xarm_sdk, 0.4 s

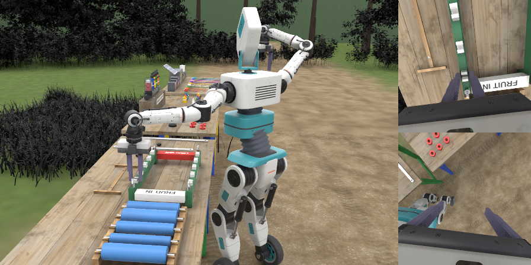R 310 -403 427, 0 0 -100, 0 -100 0, 128. L -52 789 92, 0 0 -100, -70 -72 0, 29. Base. Camera -1280 1467 721, 73 -61 -29, -64 -77 1
right.set_servo_cartesian([309.6, -402.9, 427.0, -180.0, 0.0, 0.0])
right.set_gripper_position(850)
left.set_servo_cartesian([-51.7, 788.9, 92.0, -180.0, 0.1, -44.2])
left.set_gripper_position(193)
base.move(0.0, 0.0, 0.0)

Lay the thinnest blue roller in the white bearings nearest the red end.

left.set_servo_cartesian([-52.1, 788.9, 141.3, -180.0, 0.1, -44.2])
